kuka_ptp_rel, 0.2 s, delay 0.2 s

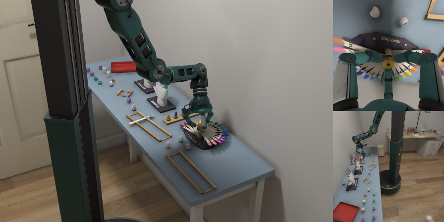R joints -49 19 57 -34 -98 -58, 359 232 834, 0 1 -100, -32 95 1, 28, tips 0 -23 136, 20 11 137, -19 11 136. Torso joints 837. Base. Camera 444 -1397 1870, -12 85 -50, 99 13 -1

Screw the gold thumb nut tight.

PTP_REL {A1 0.69, A2 -6.16, A3 8.37, A4 0.67, A5 15.24, A6 -21.84}
